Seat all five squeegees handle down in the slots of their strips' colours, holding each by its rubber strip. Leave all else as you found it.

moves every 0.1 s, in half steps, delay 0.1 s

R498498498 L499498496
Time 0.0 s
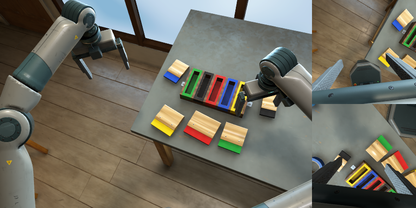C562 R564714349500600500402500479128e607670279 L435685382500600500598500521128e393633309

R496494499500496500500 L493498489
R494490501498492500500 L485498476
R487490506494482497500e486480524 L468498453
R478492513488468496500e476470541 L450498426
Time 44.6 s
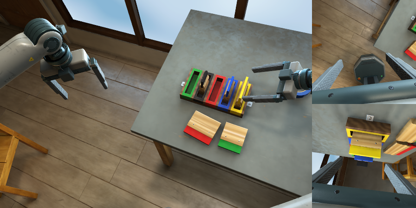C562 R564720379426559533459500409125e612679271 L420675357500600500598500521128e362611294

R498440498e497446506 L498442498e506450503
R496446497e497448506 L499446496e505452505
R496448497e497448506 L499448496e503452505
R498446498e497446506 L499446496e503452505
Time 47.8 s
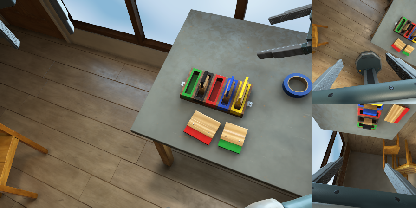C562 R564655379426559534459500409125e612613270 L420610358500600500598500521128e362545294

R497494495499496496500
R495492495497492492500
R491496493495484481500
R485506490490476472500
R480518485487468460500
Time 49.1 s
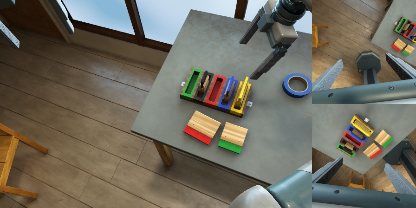C562 R552672371470596498510501400125e602604292 L420610357500600500598500521128e362545294

R449586463511462453500
R449588461514462456500
R447588460516462458500
R447588460520462460500
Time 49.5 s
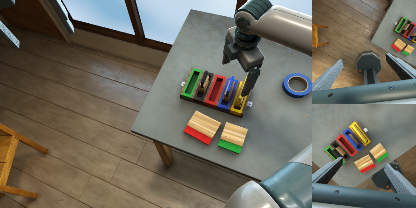C562 R543688364500600500533500406125e597604300 L420610357500600500598500521128e362545294

R447588460522464461500
R449590463524464461500
R449590463526464461500
R451588463527462463500e420570580 Le503504505
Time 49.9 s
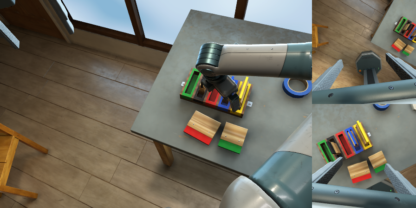C562 R534704358523596515554500416125e589607312 L420610357500600500598500521128e362545294

R451586463529462466500e413588575
R450586465533462468500e405600570
R450586465534462471500
R447590462532466474500
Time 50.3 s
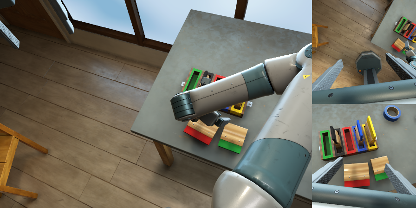C562 R526720352538584538571499430125e574621326 L420610358500600500598500521128e362545294

R445596460527472480500e406642523
R449594463518482488500e425630504
R456586466
R469564477
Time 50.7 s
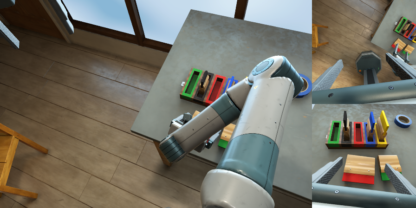C562 R517737345540571558583500444125e556644332 L419610358500600500598500521128e362545294

R482544485
R491520493
hold
hold
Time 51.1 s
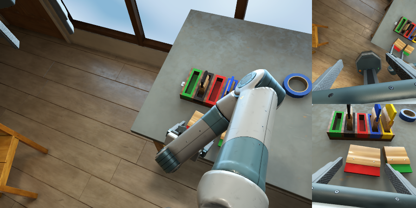C562 R513747343539570559583500445125e551653331 L420610357500600500598500521128e362545294

hold
R498506498
R498518498
R498530498
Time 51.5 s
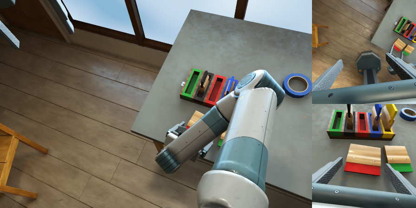C562 R512748342539570559583500445125e551653331 L420610357500600500598500521128e362545294

R498536498
R499536496
R499530496
R498520498500500502500
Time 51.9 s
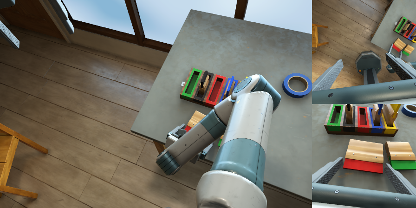C562 R512754342539570559583500445125e549657330 L420610358500600500598500521128e362545294

R498512498e505510493
Re512512490
hold
R500498498e509508491
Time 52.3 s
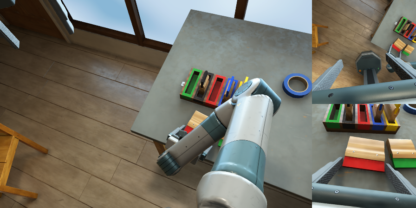C562 R512757342539571559583500445125e549659328 L420610357500600500598500521128e362545294

R500498498e505504495
Re503504496
R498498500500500500474
hold
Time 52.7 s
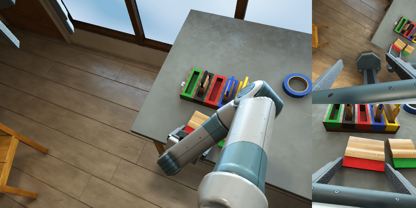C562 R512757342539571559583500445125e551661327 L420610357500600500598500521128e362545294

hold
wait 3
R498484498
R500470498498502500500
R502444502494508503500
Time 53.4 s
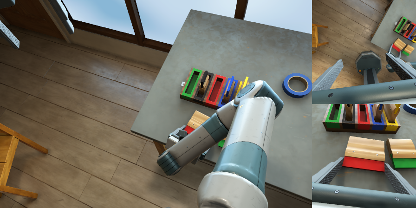C562 R512757342539571559583500445119e551660327 L420610357500600500598500521128e362545294

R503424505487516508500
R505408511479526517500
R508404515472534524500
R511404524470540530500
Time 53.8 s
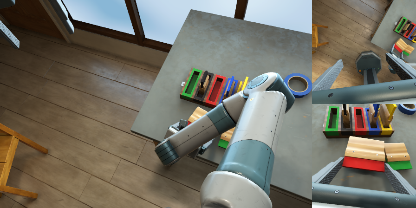C562 R513745343540577550578500438119e557651328 L420610357500600500598500521128e362545294

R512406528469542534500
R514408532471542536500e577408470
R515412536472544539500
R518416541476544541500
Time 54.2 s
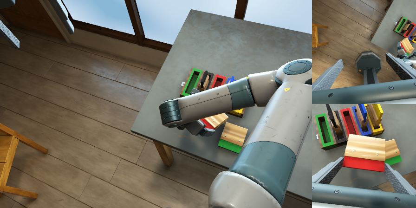C562 R515729348532592524560500420119e572635325 L420610358500600500598500521128e362545294

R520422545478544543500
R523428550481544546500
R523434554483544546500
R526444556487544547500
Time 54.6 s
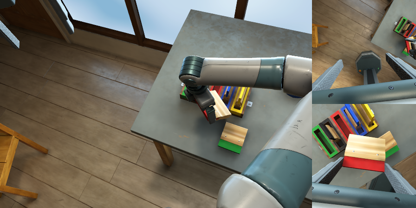C562 R519716356510599503537499407119e585624316 L420610357500600500598500521128e362545294

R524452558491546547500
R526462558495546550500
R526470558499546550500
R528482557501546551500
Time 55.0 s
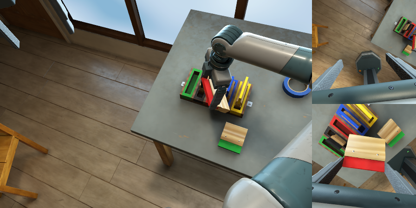C562 R523707367479598497510499400119e593622306 L420610358500600500598500521128e362545294

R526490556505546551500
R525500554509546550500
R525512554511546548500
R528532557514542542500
